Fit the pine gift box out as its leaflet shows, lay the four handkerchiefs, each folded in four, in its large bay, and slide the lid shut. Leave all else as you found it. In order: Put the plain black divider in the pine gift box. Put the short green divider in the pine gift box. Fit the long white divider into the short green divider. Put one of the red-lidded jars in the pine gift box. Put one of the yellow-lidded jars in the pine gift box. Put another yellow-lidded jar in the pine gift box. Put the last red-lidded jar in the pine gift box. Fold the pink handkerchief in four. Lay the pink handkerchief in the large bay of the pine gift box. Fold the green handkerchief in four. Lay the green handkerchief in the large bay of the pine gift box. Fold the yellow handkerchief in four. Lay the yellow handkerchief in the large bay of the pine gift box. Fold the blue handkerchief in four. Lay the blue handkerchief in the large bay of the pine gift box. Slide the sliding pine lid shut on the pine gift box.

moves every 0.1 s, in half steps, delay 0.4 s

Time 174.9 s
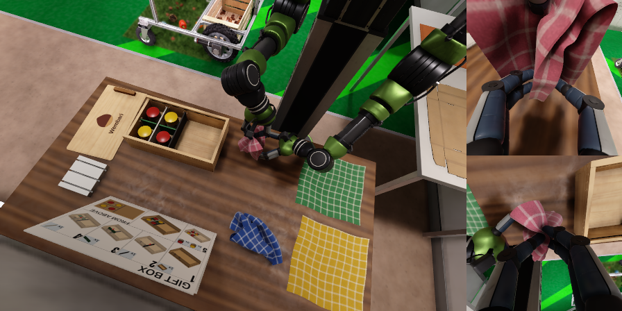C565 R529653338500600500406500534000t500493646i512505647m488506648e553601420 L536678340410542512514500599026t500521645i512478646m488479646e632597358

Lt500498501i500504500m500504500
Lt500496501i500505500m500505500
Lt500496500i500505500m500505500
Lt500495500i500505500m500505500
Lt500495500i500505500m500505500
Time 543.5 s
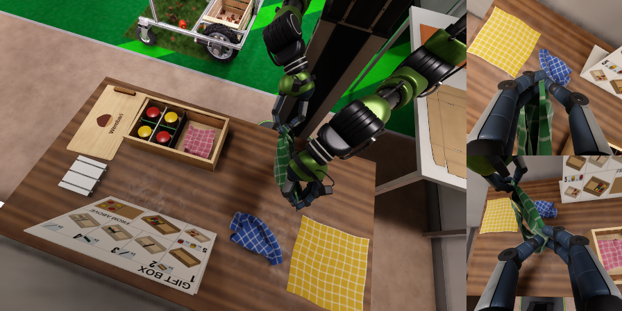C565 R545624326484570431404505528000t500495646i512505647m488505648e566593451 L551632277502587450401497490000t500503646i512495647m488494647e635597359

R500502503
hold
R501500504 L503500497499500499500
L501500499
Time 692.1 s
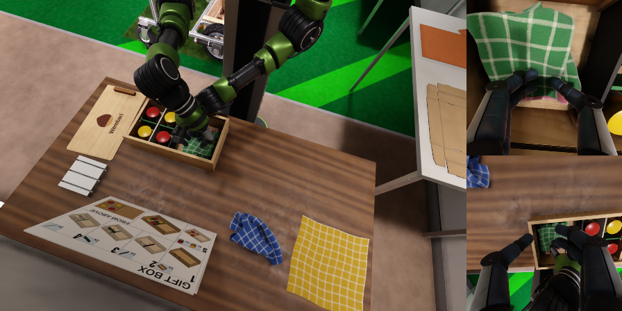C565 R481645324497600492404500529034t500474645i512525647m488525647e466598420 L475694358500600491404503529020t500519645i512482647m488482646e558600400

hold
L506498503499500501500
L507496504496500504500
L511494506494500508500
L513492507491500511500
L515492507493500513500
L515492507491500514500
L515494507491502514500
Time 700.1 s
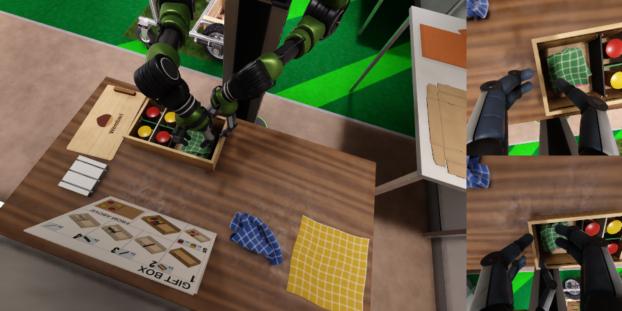C565 R481645324497600492404500529034t500474645i512525647m488525647e466598420 L500658345483594471415502553034t500526645i512475647m488475646e579600418

hold
hold
hold
B501503500
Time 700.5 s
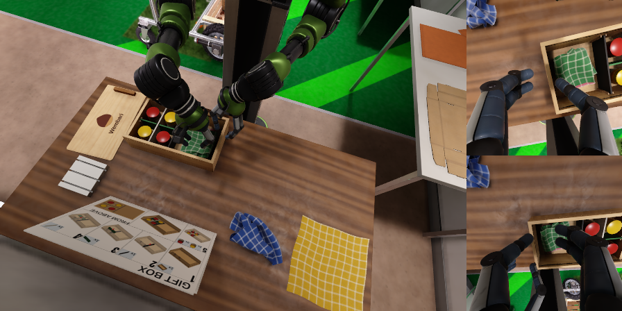C565 R481645324497600492404500529034t500474645i512525647m488525647e466598420 L504655342482594470418503557034t500526645i512475647m488475646e579600419

B504510500
B509521500
B514532499
B518542499
B521550499
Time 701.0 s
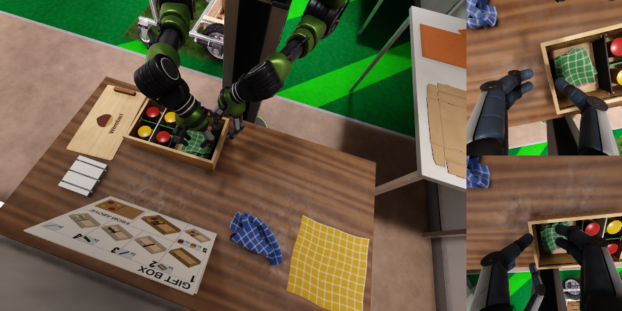C565 R481645324497600492404500529034t500474645i512525647m488525647e466598420 L504655342483594470418503557034t500526645i512475647m488475646e579600418

B524555499
B525558499
B525560499
B525559499
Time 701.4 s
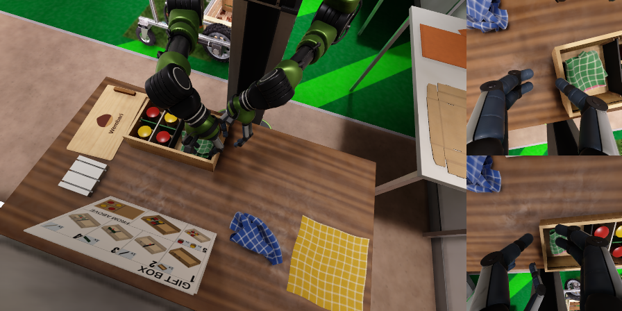C565 R491645316497600492404500529034t500474645i512525647m488525647e476598410 L513655333483594470418503557034t500526645i512475647m488475646e588600409

B524556499
B522551499
B519544499
B515535499
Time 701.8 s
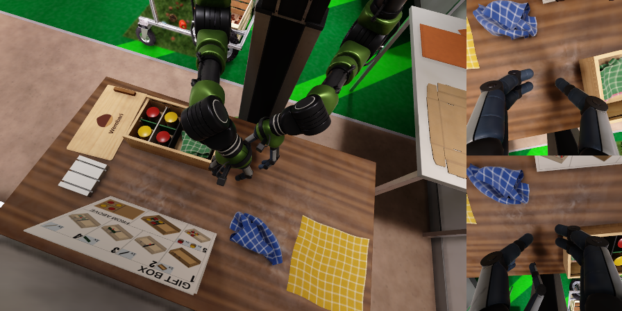C565 R511646297497600492404500529034t500474645i512525647m488525647e496598392 L533656314482594470418503557034t500526645i512475647m488475646e608600390

B511525499
B506514500
hold
B500501500
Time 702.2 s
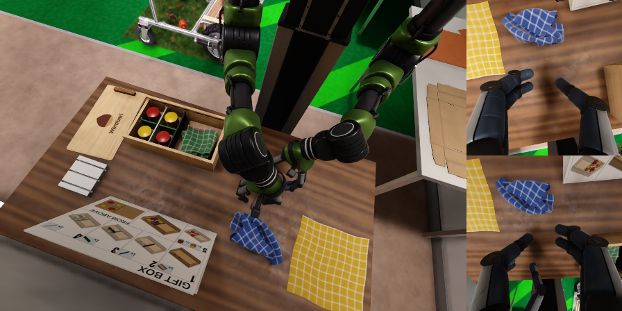C565 R529646280497600492405499530034t500474645i512525647m488525647e514598376 L551656297482594471418502558034t500526645i512475647m488475646e626600374

hold
B501502500
B502504500
B502505500
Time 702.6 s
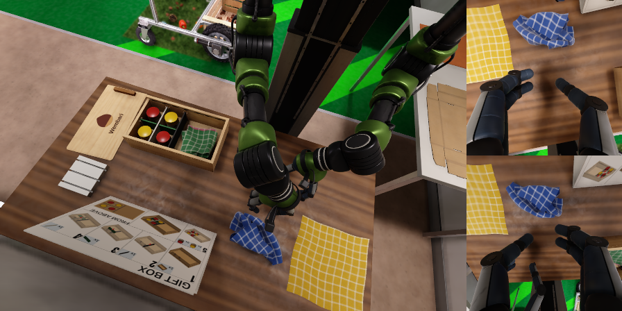C565 R534646275497600492405499530034t500474645i512525647m488525647e519598371 L557656292482594471418503558034t500526645i512475647m488475646e632600369

B502505500
B502506500
L500498506 B503507499
B503507499
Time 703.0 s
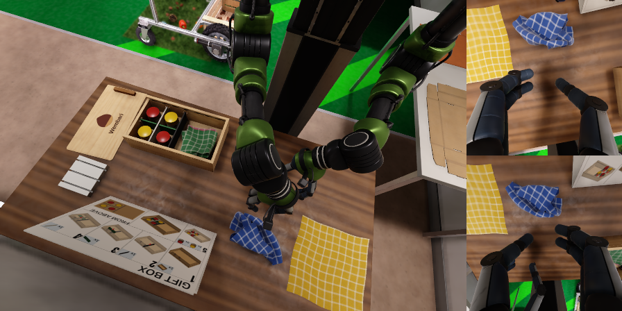C565 R534645275497600492405500530034t500474645i512525647m488525647e520598370 L556655292482594470418503558034t500526645i512475647m488475646e632600368

B503507500
B503508500
B504509500
B504509500
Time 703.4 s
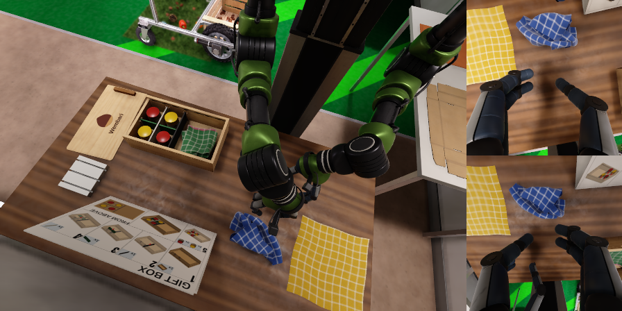C565 R536645273497600492405500530034t500474645i512525647m488525647e522598369 L559655290482594470418503558034t500526645i512475647m488475646e634600366

B504509500
B504510500
B504510500
B504510500
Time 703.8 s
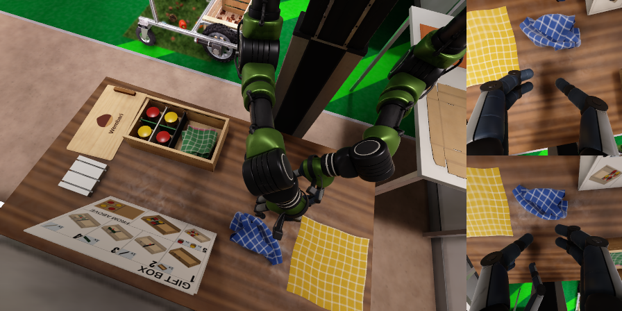C565 R539645270497600492405500530034t500474645i512525647m488525647e525598366 L561655287482594470418503558034t500526645i512475647m488475646e637600363

B505510500
B505510500
B504510500
B504510499
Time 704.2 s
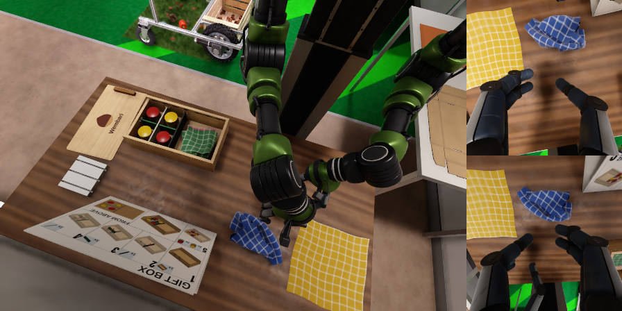C565 R542645267497600492405500530034t500474645i512525647m488525647e528598363 L565655284482594470418503558034t500526645i512475647m488475646e640600360

B504509499
B504509500
B503509500
B503508500
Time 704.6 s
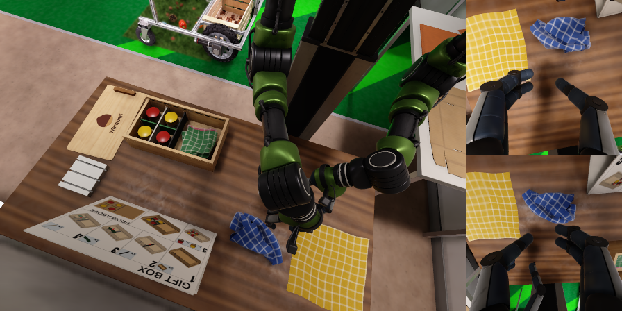C565 R545646264497600492405500530034t500474645i512525647m488525647e531598360 L568656281482594470418503558034t500526645i512475647m488475646e643600357

B503507500
B503507500
B503507500
B503506500
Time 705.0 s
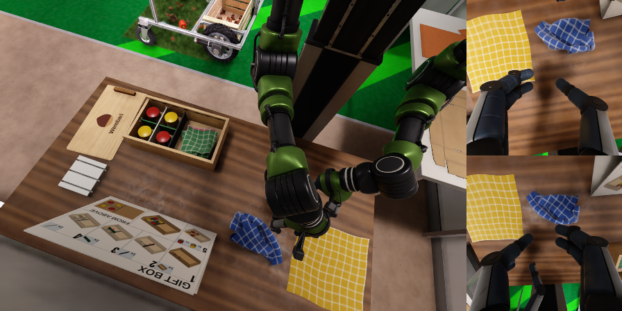C565 R548645261497600492405500530034t500474645i512525647m488525647e534598357 L571655278482594470419503558034t500526645i512475647m488475646e647600354

B502505500
B502504500
B502503500
B501502500
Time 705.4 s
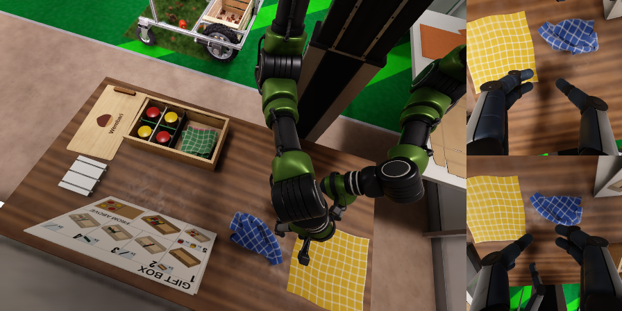C565 R551645259497600492405500530034t500474645i512525647m488525647e537598355 L574655276482594470419503558034t500526645i512475647m488475646e649600352

B500502500
hold
hold
hold
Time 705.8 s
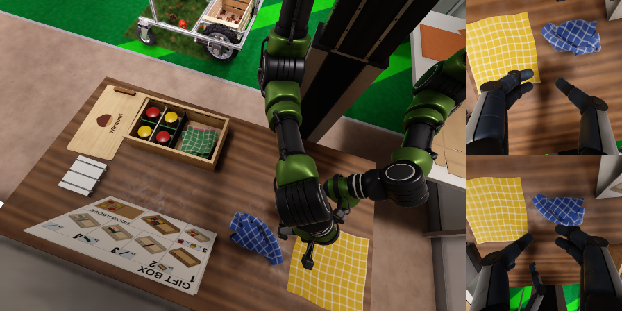C565 R552645257497600492405500530034t500474645i512525647m488525647e538598353 L575655274482594470419503558034t500526645i512475647m488475646e650600350

hold
hold
hold
hold
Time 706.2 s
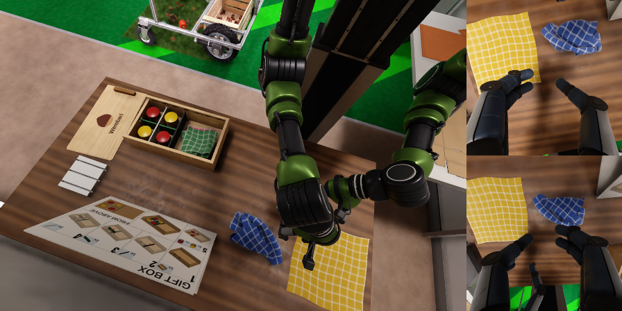C565 R553645257497600492405500530034t500474645i512525647m488525647e539598353 L576655274482594470419503558034t500526645i512475647m488475646e651600350

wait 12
R500502503 L500502503
R500514503e499514499 L500514503e499514499
R500530503e499532499 L500530503e499532499
R500546503e499548499 L501548501e499548499
R501554501e500554497 L501554501e499554499
R501550501e500554497 L500550500e499554499
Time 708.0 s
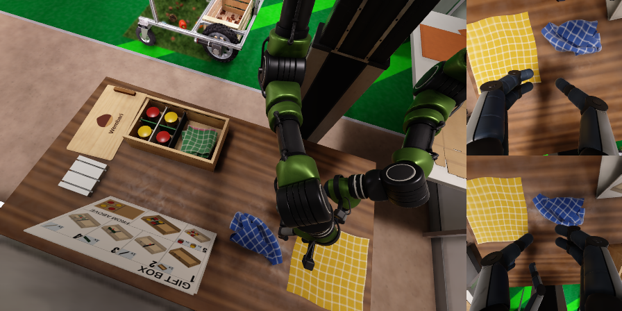C565 R553646257497600492405500530034t500474645i512525647m488525647e539598353 L576656274482594470419503558034t500526645i512475647m488475646e651600350

R501534501e500540497 L499534501e499540499
hold
L500504503
hold
